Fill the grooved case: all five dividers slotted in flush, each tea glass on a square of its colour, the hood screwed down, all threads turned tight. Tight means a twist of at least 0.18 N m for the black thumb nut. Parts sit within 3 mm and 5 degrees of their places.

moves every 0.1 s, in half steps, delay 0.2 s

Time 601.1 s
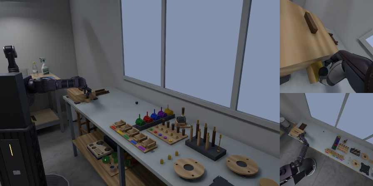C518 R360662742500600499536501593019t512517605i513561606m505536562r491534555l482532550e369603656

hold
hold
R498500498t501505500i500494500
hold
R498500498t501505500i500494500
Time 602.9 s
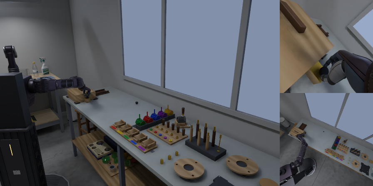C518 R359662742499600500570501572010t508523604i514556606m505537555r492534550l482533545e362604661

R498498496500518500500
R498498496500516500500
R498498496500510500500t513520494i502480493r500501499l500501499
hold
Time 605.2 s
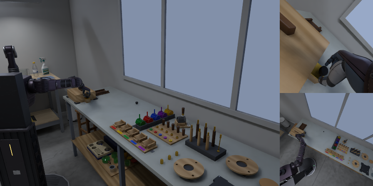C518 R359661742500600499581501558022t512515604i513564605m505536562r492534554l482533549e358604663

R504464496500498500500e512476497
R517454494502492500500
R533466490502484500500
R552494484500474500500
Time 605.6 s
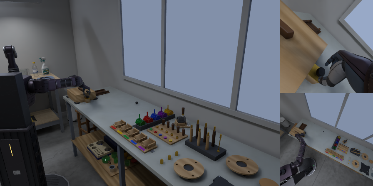C518 R361655742500600500580500560022t512515604i513564605m505536562r492534555l482533550e361600662

R564514483500468500500
R569520482500466500500
R567520481502466500500
R569520482502464500500
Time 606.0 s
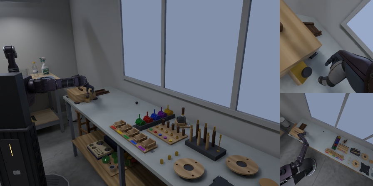C518 R373657739500600500566501575022t512515604i513564605m505536562r492534555l482533550e371601655

R567522481502466500500
R564520483500468498500
R554516486500472498500
R540512488500480500500
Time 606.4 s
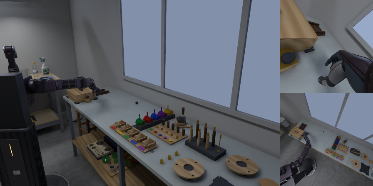C518 R387661735500600500546500589022t512515604i513564605m505536562r492534555l482533550e378603648

R521506492500488500500
R509502495
hold
hold
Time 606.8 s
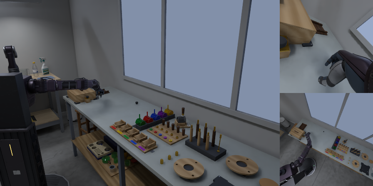C518 R393663734500600500537500593022t512515604i513564605m505536562r492534555l482533550e379604646

hold
B502497498
B507490491
B514479481
B521467472
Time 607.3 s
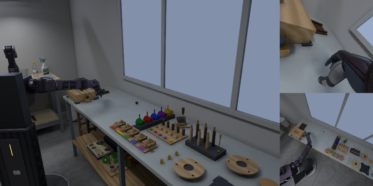C518 R394663734500600500537500593022t512515604i513564605m505536562r492534555l482533550e381604647

R504504502 B526457464
B530451459
B531449457
B532448455
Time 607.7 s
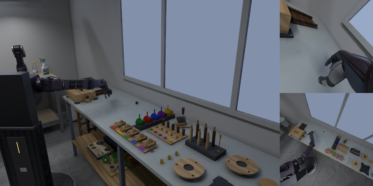C518 R424663733500600500546500589022t512515604i513564605m505536562r492534555l482533550e405604647

B531450457
B528454461
B524461466
B518471474
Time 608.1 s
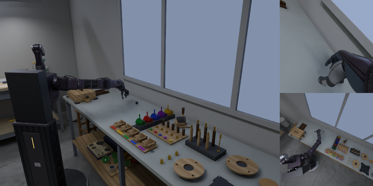C518 R466663726500600500557500582022t512515604i513564605m505536562r492534555l482533550e435604644

B512482484
B505493494
hold
hold
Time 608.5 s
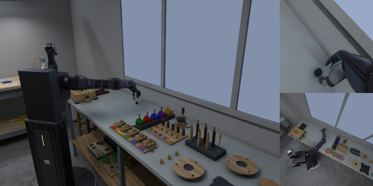C518 R487663721500600500562500578022t512515604i513564605m505536562r492534555l482533550e447604641

hold
hold
hold
hold
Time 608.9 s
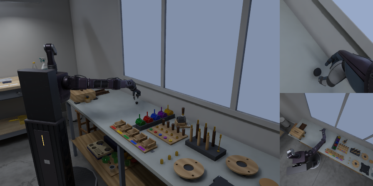C518 R486663721500600500562500578022t512515604i513564605m505536562r492534555l482533550e447604641

hold
hold
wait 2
R500510502t501498500i500502500
R499522506
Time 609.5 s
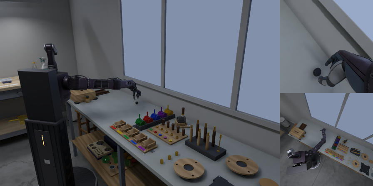C518 R486663721500600500562500578022t512515604i513564605m505536562r492534555l482533550e447604641

R499532508
R500534504
R500532502
R498526500
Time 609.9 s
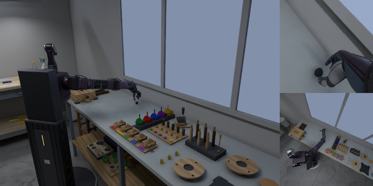C518 R487668722500600500562500578024t513514604i513565605m505536562r492534555l482533550e444608645

R496514500
R498504498
hold
hold
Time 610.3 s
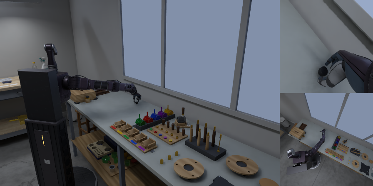C518 R487673722500600500562500578025t513514604i513565605m505536562r492534555l482533550e443610646

hold
Rt500505500i500495500
hold
R496500498
Rt500503500i500496500
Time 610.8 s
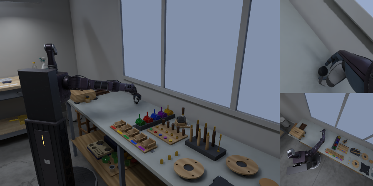C518 R487673722500600500562500578020t513517604i513562605m505536562r492534555l482533550e443610646

Rt500503500i500496500
hold
Rt500503500i500496500
Ri500496500
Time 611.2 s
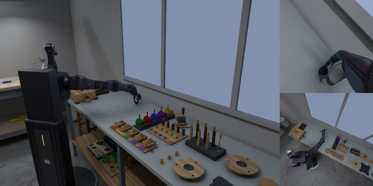C518 R487673722500600500562500578015t513520604i513558605m505536562r492534555l482533550e443610646

Rt500501500i500498500
R498498500t500507498i501493498m500500499r500500499l500500499
Rt501513497i502488496m500500497r500500497l501500498
Rt501514496i502487496
Rt501515496i502487496m500500497l501500498
Rm500500497r500500498l500500498
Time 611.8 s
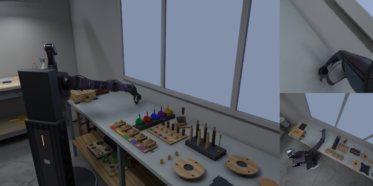C518 R487673722500600500562500578012t513521604i513555605m506537560r492534554l482533549e443610647

Ri501487496r500500498
Rm500500497r500500498l500500498
hold
R496488500m500500498r500500498l500501498
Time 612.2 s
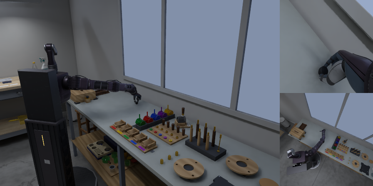C518 R487673722500600500562500578012t513522604i513555605m506537557r492534551l482533547e443610647

R494472499
R481452506m500501498r500500498l500501498
R456434519500498500500
R434424531500496500500
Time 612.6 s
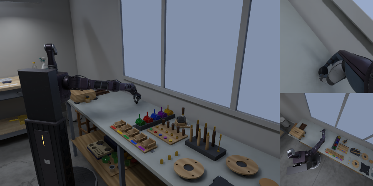C518 R486670723500600500563500578012t513521604i513555605m506537555r492534549l482534544e445608645

R423422536r499501499l500501499
R421424535500496500500e501460512
R421424537e494462515
R434436531500498500500
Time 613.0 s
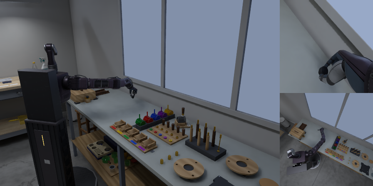C518 R474655729500600500561500579012t513521604i513555605m506538553r492534548l482534543e446600645

R451452523500498500500r500501499
R472472513
R485488504
hold
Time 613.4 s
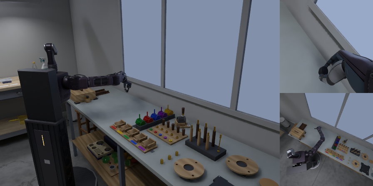C518 R462644735501600500560500580012t513521604i513555605m506538553r491535547l482535543e444596648

R498498498
hold
hold
hold
B501504502
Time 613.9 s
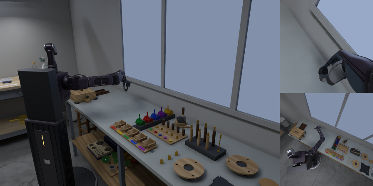C518 R461643735500600500559500580012t513521604i513555605m506538553r491536547l482535543e444596648

B503512505
B506521508
B508529511
B510537514
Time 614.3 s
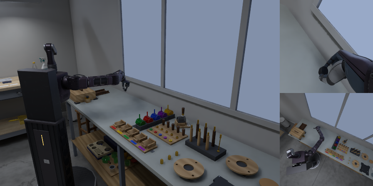C518 R456643739500600500558500581012t513521604i513555605m506538553r491536547l482535543e439596653

B512544517
B513550519
B514555522
B516560524
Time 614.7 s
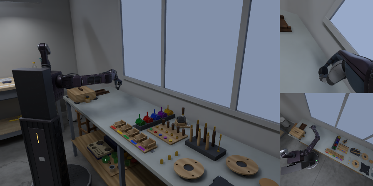C518 R432643755500600500554500584012t513521604i513555605m506538553r491536547l482535543e420596667

B517563525
B517565525
B517567526
B517567526
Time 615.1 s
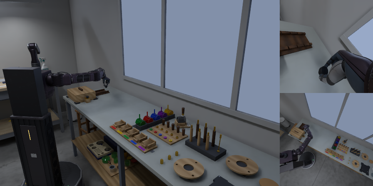C518 R395643776500600500548500588012t513521604i513555605m506538553r491536547l482535543e390596688

B517566525
B517564525
B516560524
B514556522
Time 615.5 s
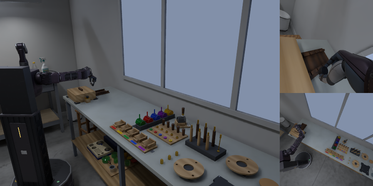C518 R355643795500600500541500591012t513521604i513555605m506538553r491536547l482535543e357596706

B513551520
B512545518
B511539515
B509532512
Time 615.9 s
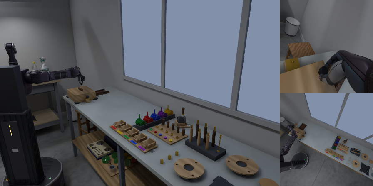C518 R322643807500600500535500594012t513521604i513555605m506538553r491536547l482535543e330596719

B506524509
B504515506
B502507503
hold
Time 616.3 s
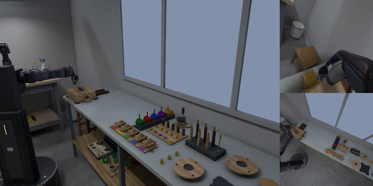C518 R307643813500600500532500595012t513521604i513555605m506538553r491536547l482535543e319596724

hold
hold
hold
hold
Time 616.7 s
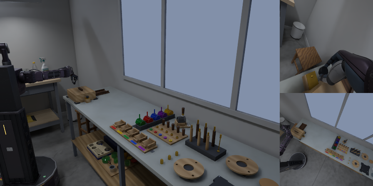C518 R306643813500600500532500595012t513521604i513555605m506538553r491536547l482535543e317596725

R498498498
hold
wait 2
R500514498
R502532500
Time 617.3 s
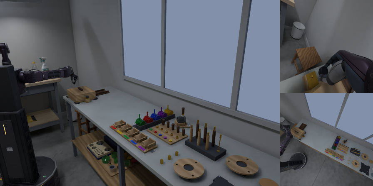C518 R306643813500600500532500595012t513521604i513555605m506538553r491536547l482535543e317596725

R502548500
R502554502
R502550500
R498538498
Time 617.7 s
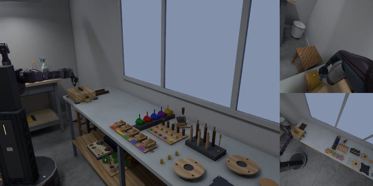C518 R307652813500600500532500595012t513522604i513555605m506538553r491536547l482535543e315600726

R498518498
R498506498
hold
hold
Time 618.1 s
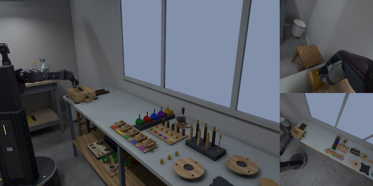C518 R307657814500600500532500595012t513522604i513555605m506538553r491536547l482535543e315602726

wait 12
R496498500
hold
hold
hold
hold
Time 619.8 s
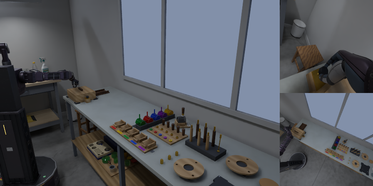C518 R307657814500600500532500595012t513521604i513555605m506538553r491536547l482535543e314602726

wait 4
R498506498
R498514498
hold
hold
hold
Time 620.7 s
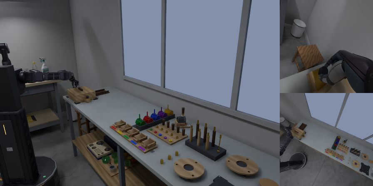C518 R307659814500600500532500595012t513521604i513555605m506538553r491536547l482535543e314603726

hold
hold
R498502498
R498506498
